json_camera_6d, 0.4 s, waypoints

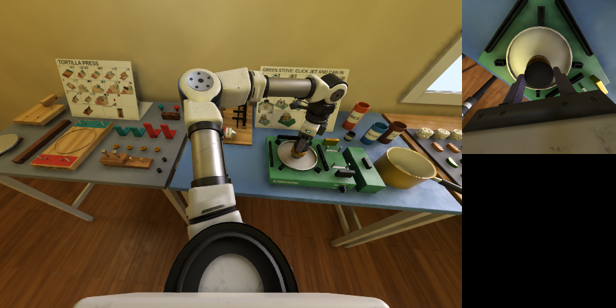R 280 -40 606, 0 64 77, 58 -63 52, 56. Base. Head 0 50. Camera 567, 0 -64 -77
{"arm": {"position": [0.280, -0.040, 0.606], "rotation": [-0.816, -0.441, 0.374, 0.578, -0.626, 0.524], "gripper": 0.056}, "base": [0.000, 0.000, 0.000], "head": [0.001, 0.872]}

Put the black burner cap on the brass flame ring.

{"arm": {"position": [0.280, -0.035, 0.611], "rotation": [-0.816, -0.439, 0.377, 0.579, -0.627, 0.522], "gripper": 0.046}, "base": [0.000, 0.000, 0.000], "head": [0.001, 0.872]}
